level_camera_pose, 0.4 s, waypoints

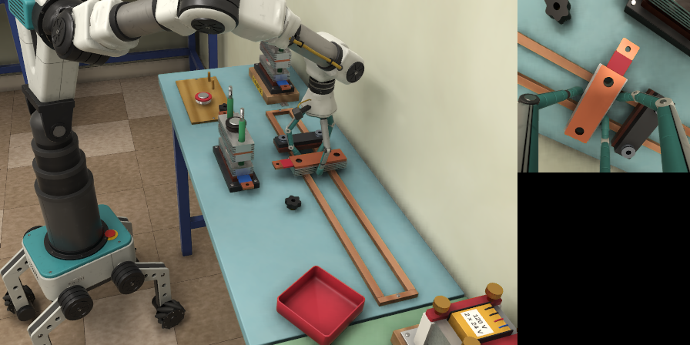R 165 805 1093, 0 100 0, -29 0 96, 62, tips 0 -51 199, 25 18 198, -25 18 198. Camera 828, 2 61 79, 100 -4 0
R541701523500600500471500596062t500500500i500500500m500500500

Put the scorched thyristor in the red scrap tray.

R541700523499600500471500596091t500493501i520508502m480508502
